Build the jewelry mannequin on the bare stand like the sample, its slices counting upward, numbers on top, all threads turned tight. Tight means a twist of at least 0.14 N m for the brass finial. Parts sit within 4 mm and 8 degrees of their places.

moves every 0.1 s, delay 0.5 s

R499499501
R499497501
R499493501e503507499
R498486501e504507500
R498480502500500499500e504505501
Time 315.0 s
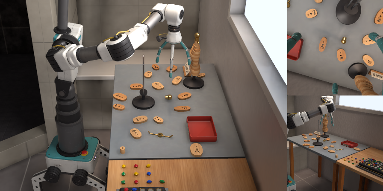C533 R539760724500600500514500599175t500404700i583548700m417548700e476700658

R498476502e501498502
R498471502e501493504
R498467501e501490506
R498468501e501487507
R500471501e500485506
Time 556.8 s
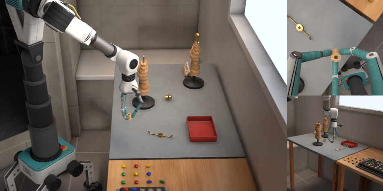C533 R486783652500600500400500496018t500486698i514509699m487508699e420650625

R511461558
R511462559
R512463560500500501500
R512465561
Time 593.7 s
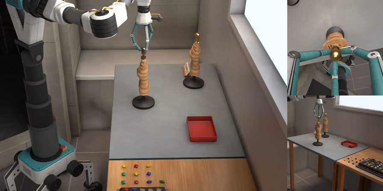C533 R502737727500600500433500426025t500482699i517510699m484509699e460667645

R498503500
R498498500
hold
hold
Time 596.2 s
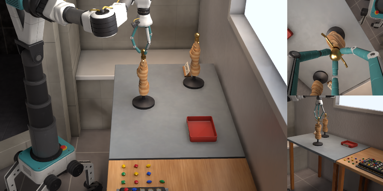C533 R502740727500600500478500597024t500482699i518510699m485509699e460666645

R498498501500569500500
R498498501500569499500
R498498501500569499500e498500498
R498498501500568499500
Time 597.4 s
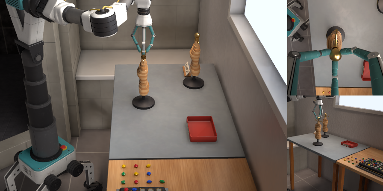C533 R502740727499600499583500444024t500482699i516510699m484508699e460666646

hold
hold
hold
R498498500500498499500t500507498i490495497m511495497
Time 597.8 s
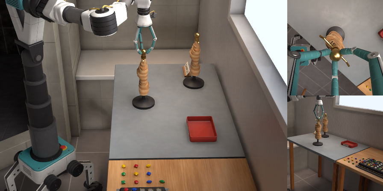C533 R502740727500600500525500403024t500482699i516511699m484509700e460665646

R498498500500495499500t500501500i500500501m500500501
R499498500500486500500t500499500i501500500m499501500
R499499500500475500500t500498500i501501500
R499499500500459500500i502501499m499501499
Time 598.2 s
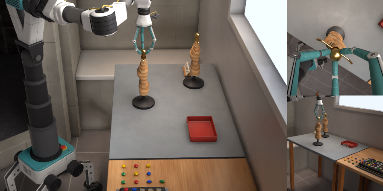C533 R502740727499600500512500401024t500482699i517510699m484509699e460665646

R498499500500447500500t500498500i503501500m499502500e499504498
R498499500500439500500t500495500i504502500m495504500
R498499501500436501500t500495500m496503500
R499500500500434501500
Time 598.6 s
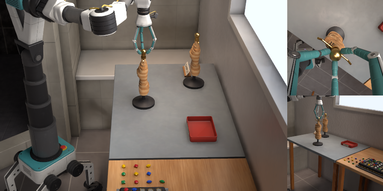C533 R502740727500600500526500403029t500480699i518511700m482510700e460664645

R499499500500434500500
R498499500500434500500
R498498500500435500500
R498499500500435500500
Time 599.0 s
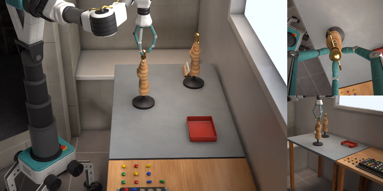C533 R502740727500600500575500434036t500476699i521513700m478513700e460665645

R499499501500435500500
R498499500500434500500
R498498500500434500500
R498498500500434500500
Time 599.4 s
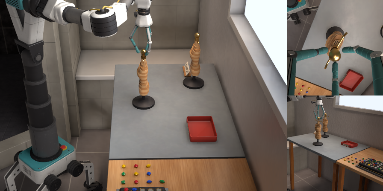C533 R502740727500600500600500508040t500474699i523513700m477513700e460666645

R498499500500435500500
R498499500500435500500
R498499500500435500500e499503499
R498498501500434500500
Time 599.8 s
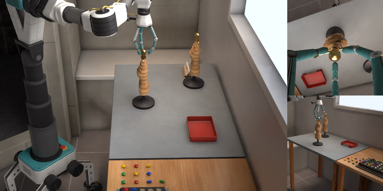C533 R502740727500600500564500577040t500474699i523513700m477513700e460666645

R498498501500434500500
R499499500500435500500
R498499500500435500500
R498499500500435500500
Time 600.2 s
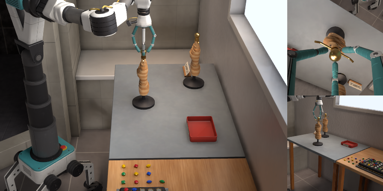C533 R502740727500600500491500600040t500474699i523513700m477513700e460665645

R498498500500434500500
R498498500500434500500
R498499500500434500500
R498499500500435500500
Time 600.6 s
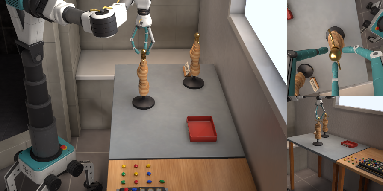C533 R502740727500600500422500563040t500474699i523513700m477513700e460666645

R499499500500436500500
R499498500500443500500
R499498501500453500500
R498498501500470500500
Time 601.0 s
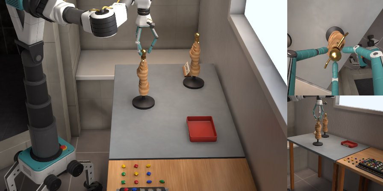C533 R502740727500600500401500489040t500474699i523513700m477513700e460666645

hold
hold
hold
hold
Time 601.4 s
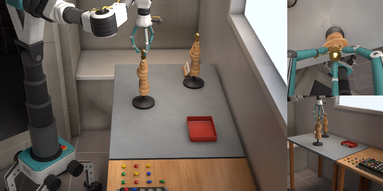C533 R502740727500600500434500425040t500474699i523513700m477513700e460666645

R498499500501501500500t500505501i495497500m506497500
R498499500501503500500t500510501i490494500m510494500
R498498500500506500500t500511500i490494500m510494500
R499498500500511500500t500504498i494496498m506496498
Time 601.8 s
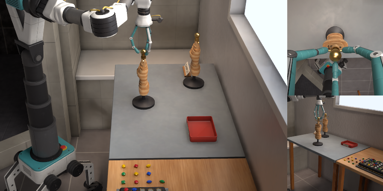C533 R502740727500600500450499414040t500474699i523513700m477513700e460666646

R499499500500521500500t500508496i487493494m513493494
R499499500500533499500t500514494i480490491m519488491e499501499
R498498500500546499500
R498498501500555499500
R498498500500561500500
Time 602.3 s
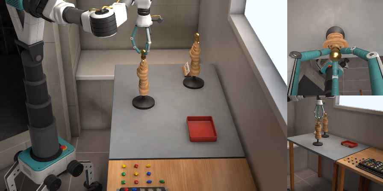C533 R502740727500600500446500416026t500481701i518510701m483510701e460666645

R498497501499563500500i480491493
R498497501499564500500
R498497501500564500500
R498497500500564499500
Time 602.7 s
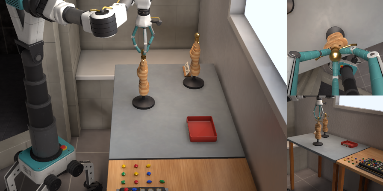C533 R502740727500600500412500453024t500482698i517509699m484510699e460666645

R498497500500564499500
R498497501500564500500i479492492m518487492
R498497501500564500500e500502500
R498497501500564500500
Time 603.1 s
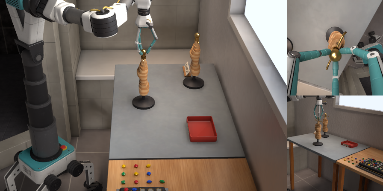C533 R502740727500600499402500518024t500482698i517509699m484510699e460666645

R499497501500564500500
R499497501499565500500
R499497501499565500500
R499497501499564499500t500513496i479493492
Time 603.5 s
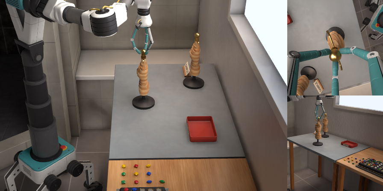C533 R502740727500600500451500587024t500482699i517509699m484510699e460666645

R499497501500564499500
R498497500500564499500
R499497500500564500500
R499497500500564500500
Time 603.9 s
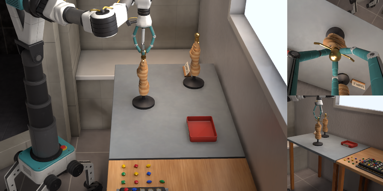C533 R502740727499600499517501599024t500481699i517509699m484509699e460666645

R499497500500564500500e498500498
R498497500500564499500
R498497500500564499500
R498497500500564499500
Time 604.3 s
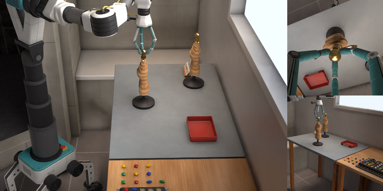C533 R502740727500600499581501559024t500481699i516509699m484509699e460666646

R498497500500564500500
R498497500500564500500
R498497500500563500500
R498497500500557500500
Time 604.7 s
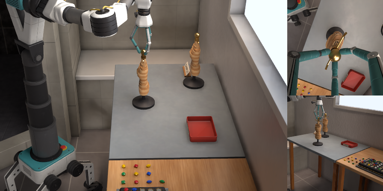C533 R502740727499600500599501485024t500481699i516509699m483509699e460666646

R498497500500547500500
R498497501500530500500
hold
hold
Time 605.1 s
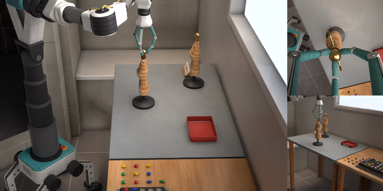C533 R502741727499600500553500415024t500481699i516509699m483509699e460665645

hold
hold
hold
R498496500t500512497i481492493m520489492
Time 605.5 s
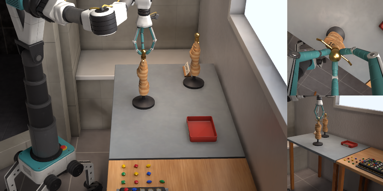C533 R502741727499600500513500401024t500482699i516510699m483509699e460664645

R498495501
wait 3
R498495501500499499500t500506499i490495497m510494497
R498495501500496499500t500499500i500499500m500499500
R498496500500486500500i501500500m499500500e500502500
R498496500500475500500t500498499i501501499m499501499e500502500
R498498500500459500500t500498499i502501499m499501499e500502500
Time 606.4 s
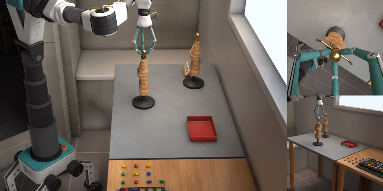C533 R502740727499600500512500401024t500482699i515510699m483510699e460664645

R498499500500447500500t500497500i502501500m499502500
R498499500500439500500t500496501i504502501m497502500
R498500500500436500500t500496501i504501501
R498499500500435500500
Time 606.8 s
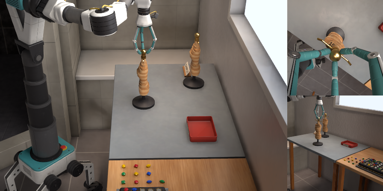C533 R502739727500600500526500403029t500480699i517511699m480510700e460665645

R498499500500434500500
R498499500500434500500t500499500
R498499500500434500500
R498498500500435500500
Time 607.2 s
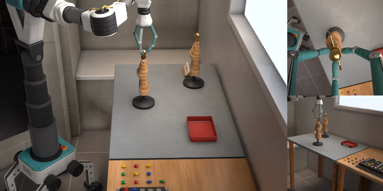C533 R502739727500600500581500442037t500476699i521513700m478512699e460665645

R498498500500435500500e500503500
R498498500500435500500
R498499501500435500500
R498499500500435500500
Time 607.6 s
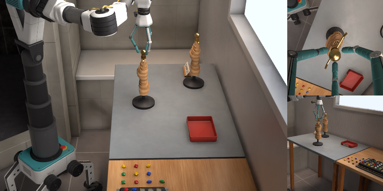C533 R502740727500600500600500508038t500474699i522513700m477513699e460665645

R498499500500434500500
R498498500500434500500
R498498500500434500500
R498498501500435500500
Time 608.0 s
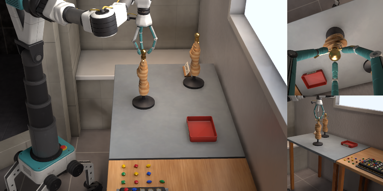C533 R502740727500600500565500576039t500474699i522513700m477513699e460666645

R499499501500435500500
R499499500500435500500
R499499500500435500500
R498498500500435500500e499501499
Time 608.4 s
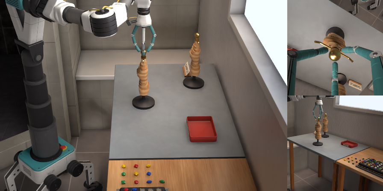C533 R502740727500600500481500598039t500474699i522513700m477513699e460666645

R498498500500434500500
R498498500500434500500
R498499500500434500500
R498499500501435500500
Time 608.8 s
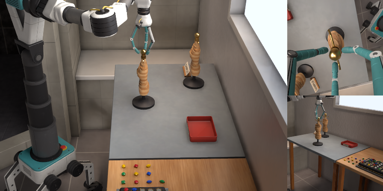C533 R502740727500600500417500556039t500474699i522513700m477513699e460666645

R498499501501436500500
R498499500500443500500
R498499500500453500500
R498498500500470500500
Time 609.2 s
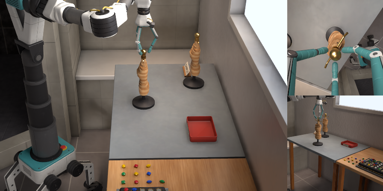C533 R502740727500600500401500489039t500474699i522513700m477513699e460666645

hold
hold
R498499500500499500500
hold
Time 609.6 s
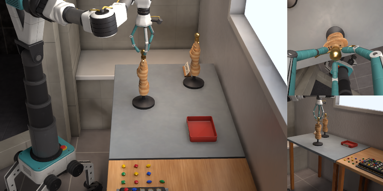C533 R502740727500600500434500425039t500474699i522513700m477513699e460666645

hold
R499499500500501500500t500503500i497498500m502499500
R499498500500503500500t500508500i492496500m507496500
R498498501500507500500t500512500i490495500m510494500
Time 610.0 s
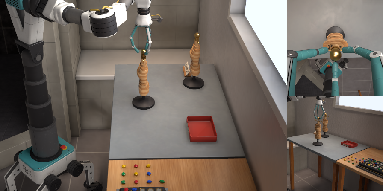C533 R502740727500600500449500414039t500474699i522513700m477513699e460666645

R498498501500512500500t500503499i495497499m505498499
R498499501500521500500t500505497i490494495m508495496
R498499500500532500500t500508496i485492493m511492494e499502499
R498498500500546499500i485494495m510492496
R498498501499556499500
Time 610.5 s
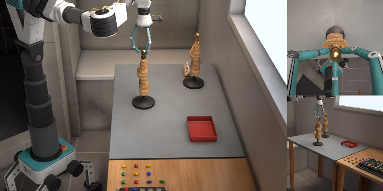C533 R502740727500600500446500416027t500481700i517510700m482510700e460666645

R498498501499561500500t500507498
R498498501500563500500
R498498501500564500500i486495496
R498498501500564499500t500508498i485494495
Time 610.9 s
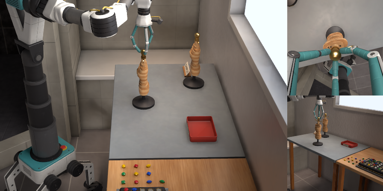C533 R502740727499600500426500433025t500481698i517509699m484510698e460666645

R498498501500564500500t500510497i483494494m512492495
R498498501500564500500t500508498i485495495m510493496
R498497501500564500500t500510497i483494494m512492496
R498497501499564500500t500512496i481493493m514491495
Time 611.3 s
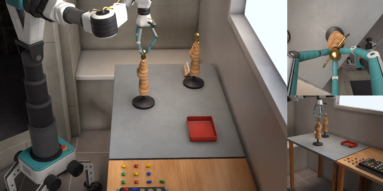C533 R502740727500600500400500500025t500481698i517509699m484510699e460667645

R498498501499564500500i480492493m515490494e500503499
R498498501500564500500
R498497501500564500500i481492493
R498497501500564500500
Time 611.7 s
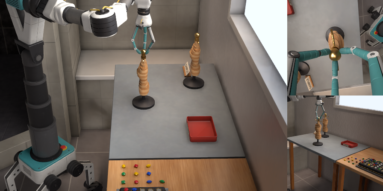C533 R502740727500600500436500577025t500481698i517509699m484509698e460666645

R499497501500564500500t500510497i485494494m513493495
R498497501500564500500t500508498i488496496m510495497
R498497500499564500500t500510497i486495495m512494496
R498497500499564500500t500511497i484493494m515492495
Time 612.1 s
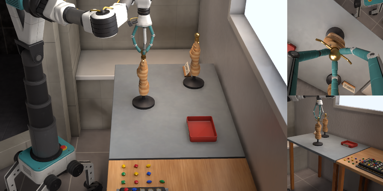C533 R502740727499600500508500600025t500481698i516509699m483508698e460666645

R499497501499564500500t500508498i488495496m511494496
R498497500500564499500
R498497500500564499500
R498497500500564499500m512494496e498498499
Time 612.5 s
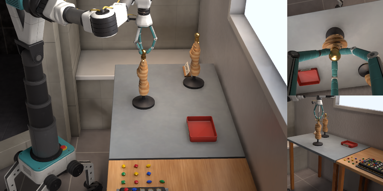C533 R502740727499600500569500573025t500481698i516509699m483509699e460666645

R498497501500564500500
R498497501500564500500
R498497500500564500500
R498497500500563500500
